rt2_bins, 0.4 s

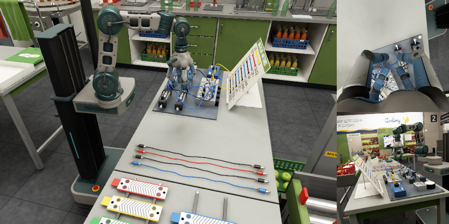R 464 -48 1036, 3 -1 -100, -35 93 -2, 35, tips 0 -27 158, 27 0 157, 0 27 157, -27 0 158. Base. Camera 572 -1043 1584, -14 80 -59, 99 17 -1

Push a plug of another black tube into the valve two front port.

0 153 102 129 139 149 27 198 128 128 128 128 128 128 128 128 128 128 128 128 128 128 128
